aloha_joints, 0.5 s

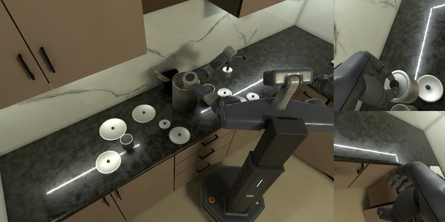R joints 86 74 -47 108 78 -99 9, 399 -413 279, 0 0 -100, 100 0 0, 48, tips 15 15 124, 21 79 125, 4 79 125, -13 80 122, -27 81 109. L joints 40 98 -71 88 74 -80 38, 575 146 291, 1 0 -100, -98 19 -1, 6, tips 17 -32 124, 19 -60 126, 7 -45 63, -10 -43 56, -22 -42 51. Torso joints 561. Base. Camera -715 473 1321, 64 6 -77, 7 -100 -2
[0.695, 1.708, -1.234, 1.535, 1.291, -1.393, 0.664, 0.06, 0.017, -0.032, 0.124, 0.019, -0.060, 0.126, 0.007, -0.045, 0.063, -0.010, -0.043, 0.056, -0.022, -0.042, 0.051, 1.507, 1.299, -0.814, 1.884, 1.354, -1.731, 0.166, 0.50, 0.015, 0.015, 0.124, 0.021, 0.079, 0.125, 0.004, 0.079, 0.125, -0.013, 0.080, 0.122, -0.027, 0.081, 0.109, 0.561, 0.000, 0.000, 0.000]

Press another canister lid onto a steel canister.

[0.988, 1.747, -0.996, 1.812, 1.461, -1.589, 0.691, 0.00, 0.020, -0.055, 0.116, 0.020, -0.037, 0.115, 0.007, -0.045, 0.063, -0.010, -0.043, 0.055, -0.022, -0.042, 0.051, 1.506, 1.298, -0.815, 1.884, 1.352, -1.730, 0.166, 0.51, 0.015, 0.015, 0.124, 0.021, 0.079, 0.125, 0.004, 0.078, 0.125, -0.013, 0.080, 0.122, -0.027, 0.081, 0.109, 0.562, 0.000, 0.000, 0.000]
